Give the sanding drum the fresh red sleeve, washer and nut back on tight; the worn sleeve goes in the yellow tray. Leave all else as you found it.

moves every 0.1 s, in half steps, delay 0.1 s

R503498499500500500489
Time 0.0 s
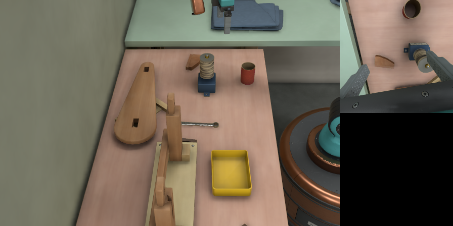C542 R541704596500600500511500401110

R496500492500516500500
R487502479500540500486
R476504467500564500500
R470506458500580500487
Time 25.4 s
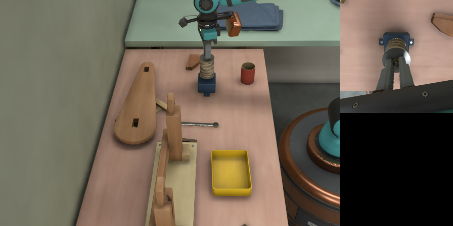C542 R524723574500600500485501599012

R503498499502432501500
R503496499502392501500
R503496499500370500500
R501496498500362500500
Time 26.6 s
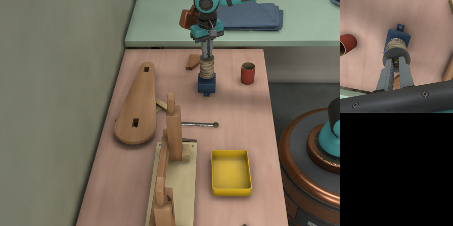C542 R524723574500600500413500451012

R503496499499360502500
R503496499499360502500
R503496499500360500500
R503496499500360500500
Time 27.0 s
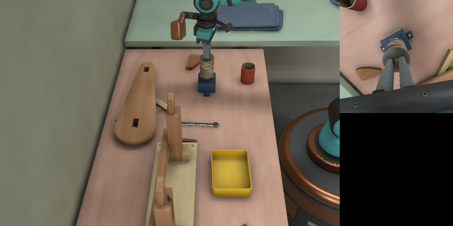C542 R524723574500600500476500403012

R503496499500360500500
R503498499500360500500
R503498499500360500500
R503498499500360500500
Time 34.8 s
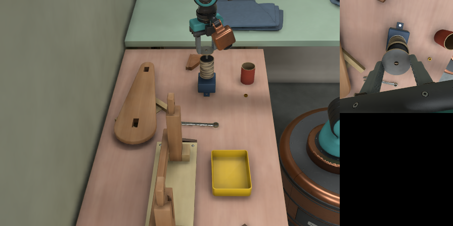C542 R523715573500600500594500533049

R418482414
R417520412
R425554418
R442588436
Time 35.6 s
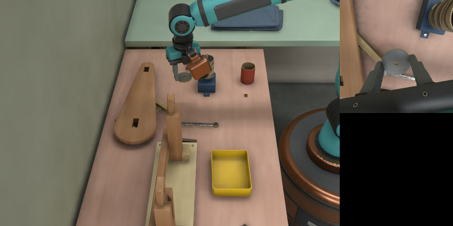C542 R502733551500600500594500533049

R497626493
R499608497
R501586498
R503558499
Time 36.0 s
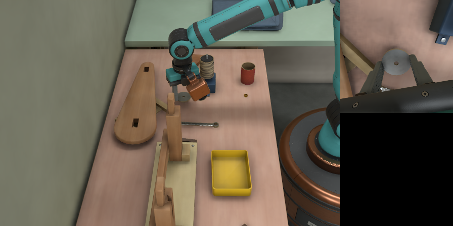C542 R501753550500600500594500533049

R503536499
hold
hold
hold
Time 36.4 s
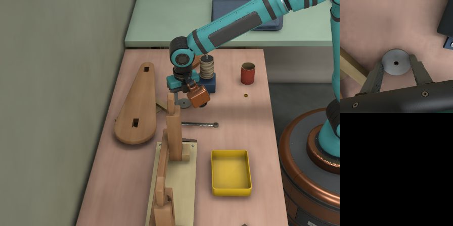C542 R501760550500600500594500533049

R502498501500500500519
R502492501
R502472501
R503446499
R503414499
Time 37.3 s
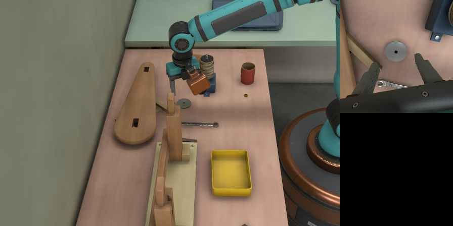C542 R501745550500600500594500533068

R512358511
R516358516
R523360520
R532366531
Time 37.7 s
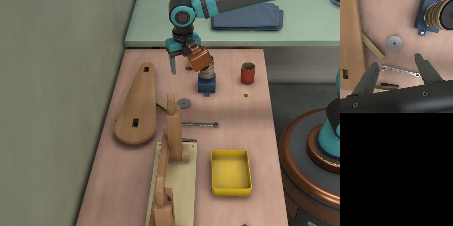C542 R503719552500600500594500533068

R545376545
R565410565
R580452578
R586504584
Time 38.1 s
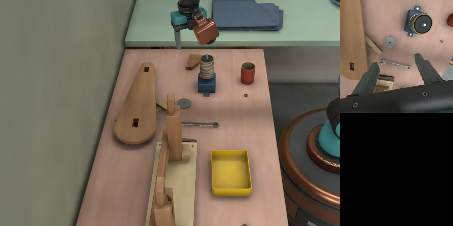C542 R509698559500600500594501533068

R580548578
R557590558
R536616536
R518632517
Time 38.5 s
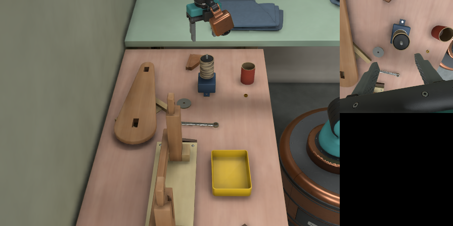C542 R522703572499600499594501533068

R508636506
R504630501
R503618499
R503594499
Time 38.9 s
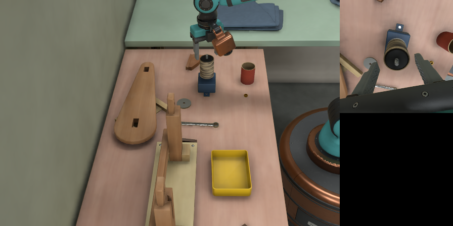C542 R524726574500600500594500533068

R503568499
R503538499
hold
hold
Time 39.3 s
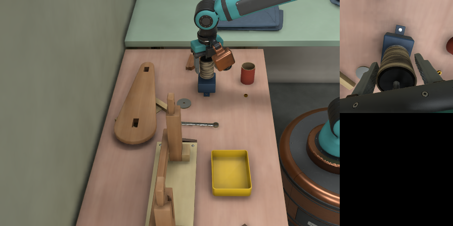C542 R524740574500600500594500533068

hold
hold
R501498498500500500497
hold
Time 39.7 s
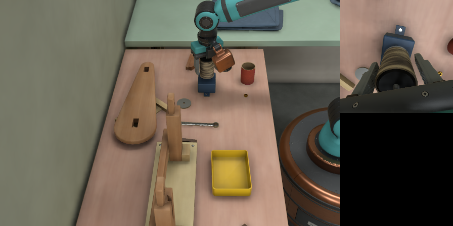C542 R524740574500600500594500533067

R503498499500500500497
hold
R503498499500500500497
hold
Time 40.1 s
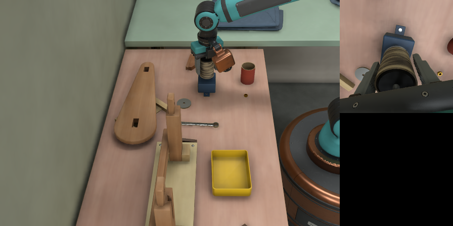C542 R524740574500600500594500533059

R501498498500500500497
hold
R503496499500500500497
hold
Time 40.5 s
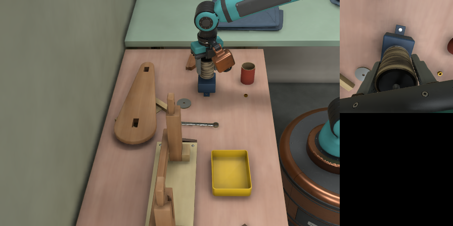C542 R524741574500600500594500533053

R502496501500500500497
hold
R502496501500500500497
R503496499500500500497
R503496499500500500497
R503496499500500500497
R503496499500500500497
R503496499500500500497
hold
R502488501500500500497
R502478501
R503470499
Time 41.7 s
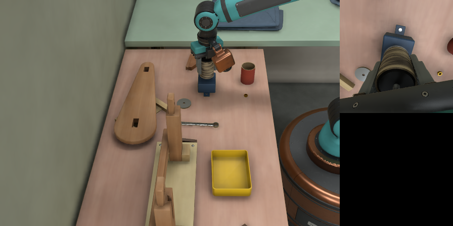C542 R524740574500600500594500533052

R503466499
R503464499
R503464499500500500497
R503466499
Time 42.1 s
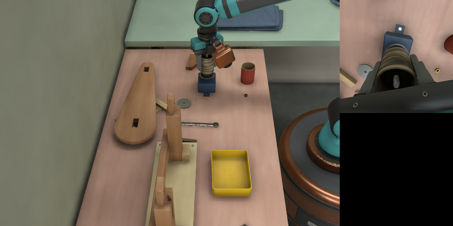C542 R524736574500600500594500533052

R503466499
R502466501
R503466499
R503466499
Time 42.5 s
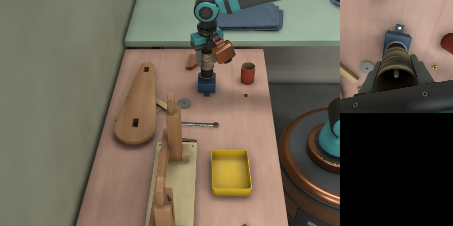C542 R524731574500600500594500533052

R503466499
R503466499
R503466499
R503466499
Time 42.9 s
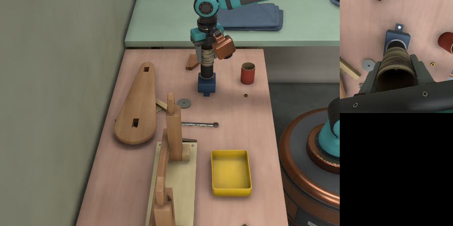C542 R524726574500600500594500533052

R503466499
R503464499
R503462499
R500460500
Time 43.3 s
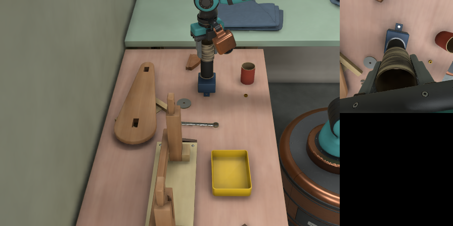C542 R525721574500600500594500533052

R500460500
R500468500
hold
hold
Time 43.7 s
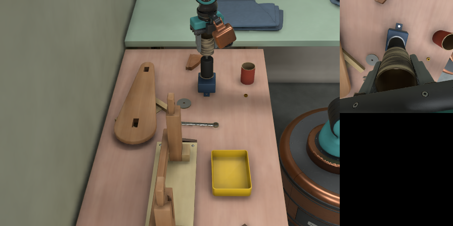C542 R524715574500600500594500533052

hold
hold
R502488482
R504478462
R505476428
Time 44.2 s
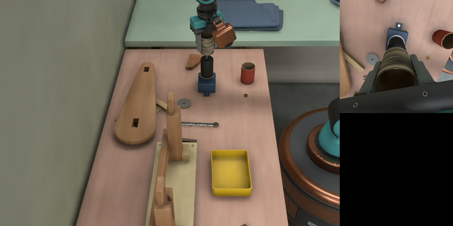C542 R524714573500600500594500533052

R507482401
R508490380
R509494369
R510496364
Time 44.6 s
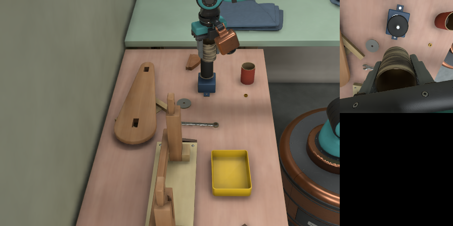C542 R525712557500600500594500533052

R508498363
R510500364
R510500364
R510500364
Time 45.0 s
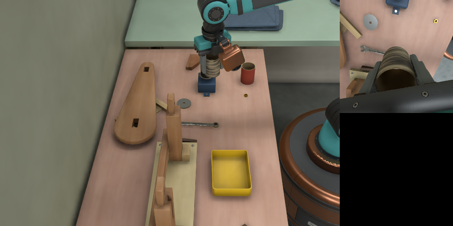C542 R526711537500600501594500533052

R508500363
R508502363
R508504363
R509508366
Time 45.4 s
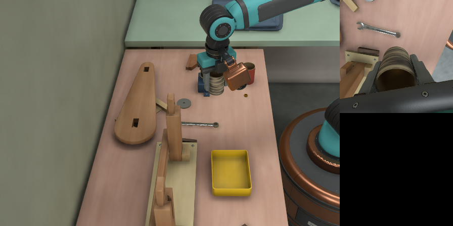C542 R528712512500600501594500533052

R509514366
R507520367
R509530369
R508544373
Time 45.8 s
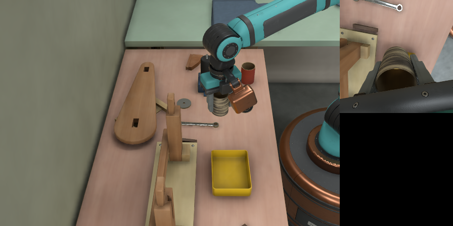C542 R529714489500600501594500533052

R507556382
R505574400
R504584423499500502500
R504580452
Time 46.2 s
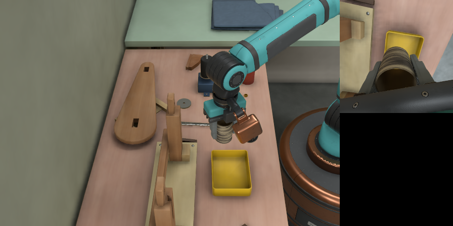C542 R530725470500600501594500533052

R504564476
R503538492
R501518498
hold
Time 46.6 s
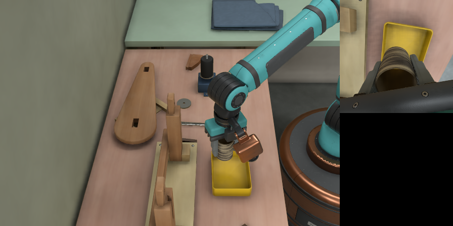C542 R530735465500600500594500533052

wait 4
R501496503
R501496506
hold
hold
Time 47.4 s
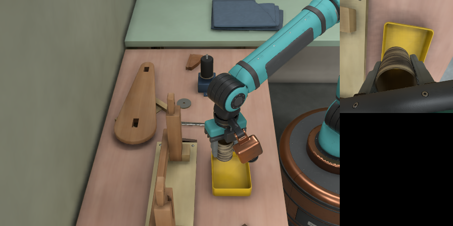C542 R530735465500600500594500533052

hold
hold
R510508492
R520520485
R526538479
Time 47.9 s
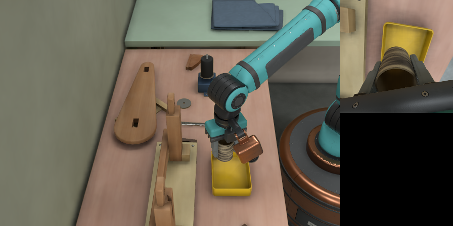C542 R531736465500600500594500533052

R526550479
R519562486
R510568492
R504564501
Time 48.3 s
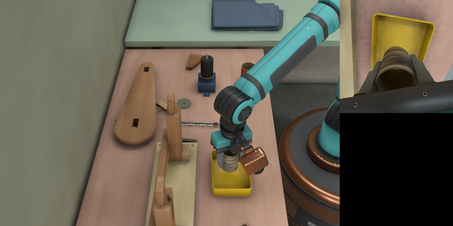C542 R534745461500600500594500533052

R502554501
R501538503
R501526503
hold
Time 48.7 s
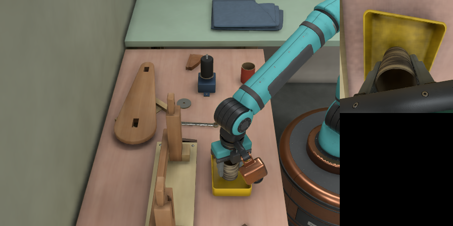C542 R534754461500600500594500533052

R503504502
hold
hold
R502496501500500500512
R502490501
